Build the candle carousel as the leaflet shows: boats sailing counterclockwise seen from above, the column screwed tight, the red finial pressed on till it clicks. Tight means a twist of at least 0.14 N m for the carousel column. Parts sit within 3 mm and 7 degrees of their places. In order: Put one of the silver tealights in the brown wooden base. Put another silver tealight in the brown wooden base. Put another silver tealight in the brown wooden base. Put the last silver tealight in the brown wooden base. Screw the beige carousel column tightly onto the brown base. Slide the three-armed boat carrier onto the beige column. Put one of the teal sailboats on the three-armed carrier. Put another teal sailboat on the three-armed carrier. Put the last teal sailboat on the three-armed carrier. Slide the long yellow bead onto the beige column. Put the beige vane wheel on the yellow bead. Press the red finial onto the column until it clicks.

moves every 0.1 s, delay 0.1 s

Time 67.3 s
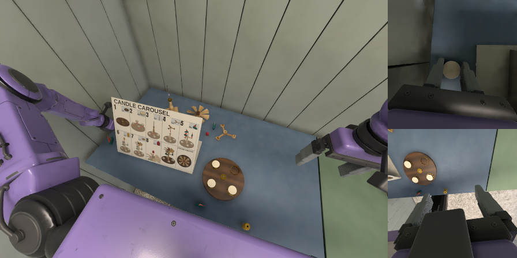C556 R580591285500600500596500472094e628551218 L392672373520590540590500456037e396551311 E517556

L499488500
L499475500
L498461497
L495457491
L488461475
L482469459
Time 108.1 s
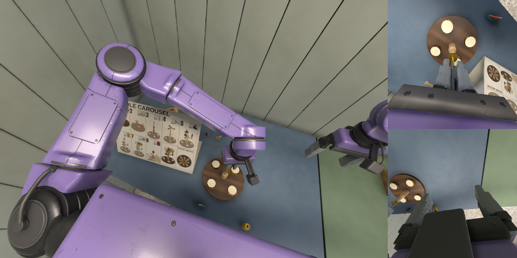C556 R606611299500600500596500472094e630559219 L533634300499600501401500486015e459547323 E517556

L500499500500434500500
L500500501501434499500
L500500500501434499500e499503501
L500500500501434499500
L500500500500434500500
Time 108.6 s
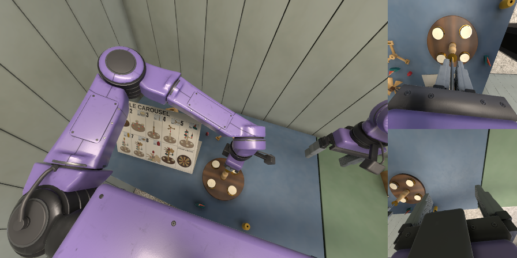C556 R606611299500600500596500472094e630559219 L533633300500600501459500409015e459549324 E517556

L500500500500434500500
L500500500500434500500
L500500500501434500500
L500500500501434499500
L500500500501434499500
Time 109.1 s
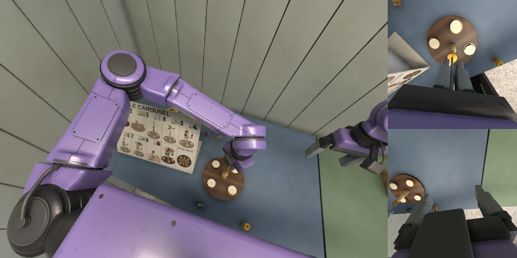C556 R606611299500600500596500472094e630559219 L533633300499600500555501417015e458552325 E517556

L500500500500434499500
L499500500500434500500
L499500500500434500500
L500500500500434500500
L500500500501434500500
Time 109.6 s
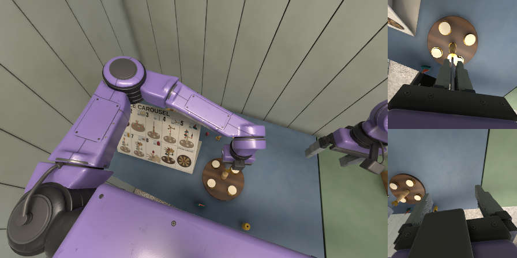C556 R606611299500600500596500472094e630559219 L533633300500600500600500502015e457556327 E517556

L500500500501434500500e499507502
L500500500501434500500
L500500499500434499500
L500500500500441499500
L500500500500477500500
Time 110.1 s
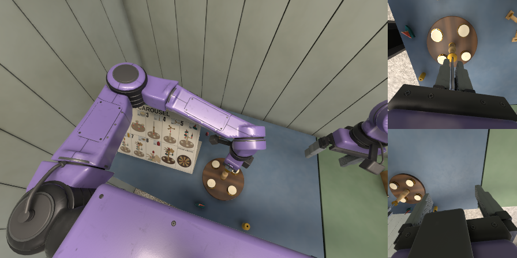C556 R606612299500600500596500472094e630559219 L533634300500600501552500586015e456560328 E517556

L500500500500519500485
L500501500500550501500
L500500500500561501500
L500501500500563501500
L500501500500563500500
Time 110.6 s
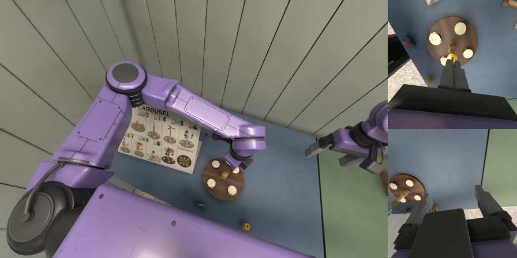C556 R606612299500600500596500472094e630559219 L533634300499600501581500559005e456559328 E517556

L500501500500563500500
L500501500500563501500
L500501500500563501500
L500501500500563501500
L500501500500563501500
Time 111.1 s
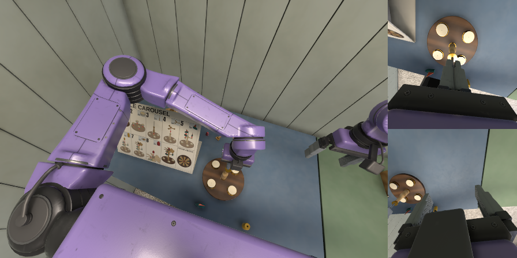C556 R606612299500600500596500472094e630559219 L533634300500600501595500468005e457555327 E517556

L500501500500563501500
L500501500500563501500
L500501500500562501500
L500501500500563501500
L500501500500563501500
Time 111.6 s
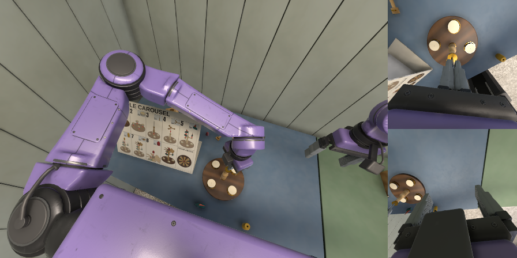C556 R606612299500600500596500472094e630559219 L533634300500600500528500404005e458551325 E517556

L500501500500563501500
L500501500500563501500
L500501499501563501500
L500501499501563501500
L501501499501563501500
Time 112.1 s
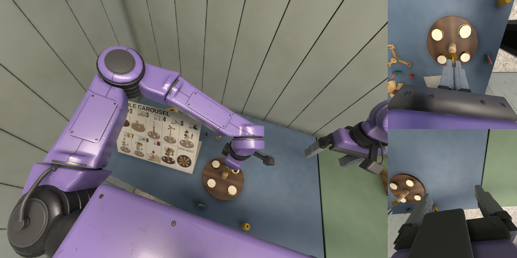C556 R606612299500600500596500472094e630559219 L533634300500600500437500422005e458549325 E517556

L500501499500561501500
L500501500500549501500
L500501500500535501500
L500501500500525500500
L500501500500522500500
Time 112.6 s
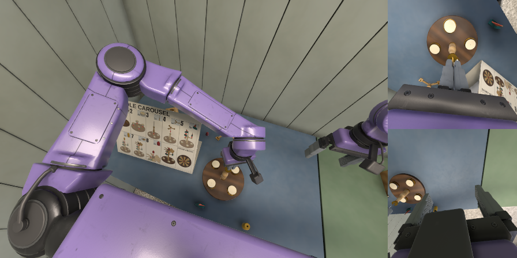C556 R606612299500600500596500472094e630559219 L533634300500600501401500486005e459547324 E517556

L500501500499521500500
L500501500500520501500
L500501500500514501500
hold
hold
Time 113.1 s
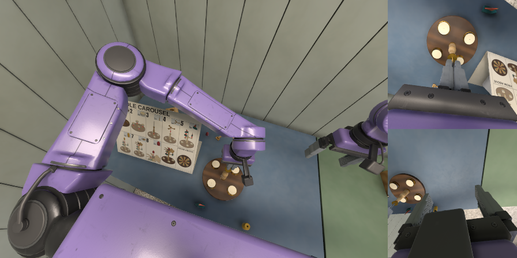C556 R606611299500600500596500472094e630559219 L533634300500600501401500514005e459546323 E517556

hold
L500501500499499500512
hold
hold
hold
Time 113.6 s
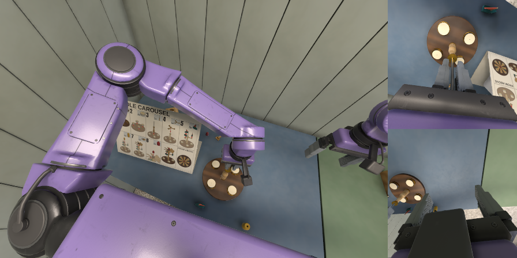C556 R606612299500600500596500472094e630559219 L533634300500600500401500515017e459547324 E517556

L500500501499499501510
L499501504495496501500
L499502508490492501511
L499503512486488501500
L498505512484487500507
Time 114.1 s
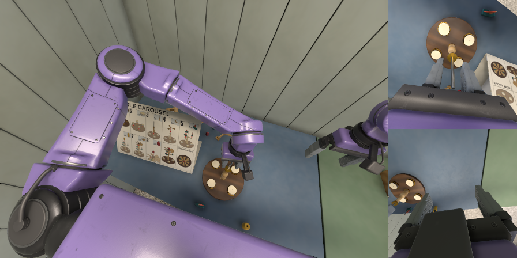C556 R606612299500600500596500472094e630559219 L533634302499600493400500509038e458549325 E517556

L499508510484486500500
L499513504484486499500
L500521496485485499500
L501527490486484498500
L501529488488485498500
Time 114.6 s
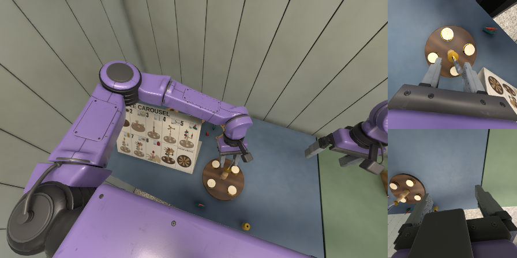C556 R606612299500600500596500472094e630559219 L532640304504595469401500487045e452559328 E517556

L501525489490487498500
L500516492493492498500
hold
hold
L500500500500500500460
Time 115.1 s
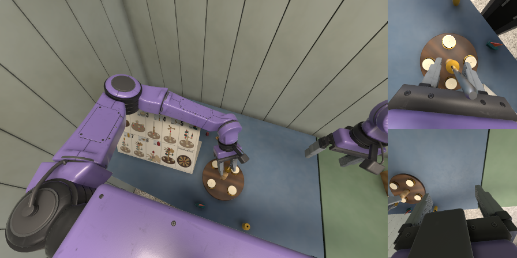C556 R606612299500600500596500472094e630559219 L533648300512591459404500473045e448570330 E517556

L500500500500500500460
L500500500500500500462
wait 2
L500502500
L500504500
L500507500
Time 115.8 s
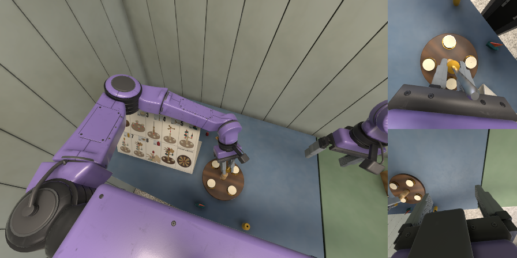C556 R606612299500600500596500472094e630559219 L533648300511591459404500473024e448570330 E517556

L500508500
L500509500
hold
hold
L500506500501506501500
L499504500501513501500
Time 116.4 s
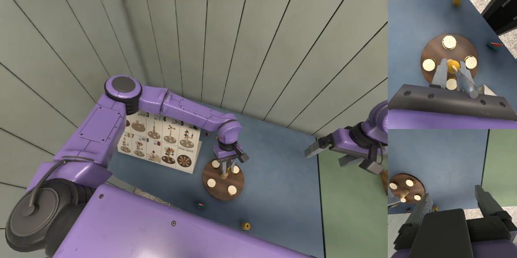C556 R606612299500600500596500472094e631559219 L533648301512590459404500473024e448570330 E517556

L499504500501517501500
L499504500501518500500
L499504500501515500500
L499504500501511500500
L500504500500508500500
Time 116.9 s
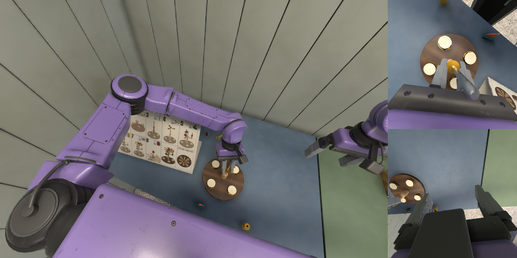C556 R606612299500600500596500472094e630559219 L533648300502591458400500495024e453569329 E517556

L500500500500498500500
hold
hold
hold
hold
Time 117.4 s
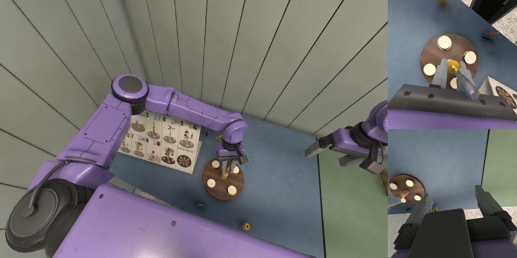C556 R606611299500600500596500472094e630559219 L533648300502591458400500495024e453569329 E517556

L500502500500504500500
L500503500500508500500
L500504500500512500500
L500504500500512500500
L500504500500509500500
hold
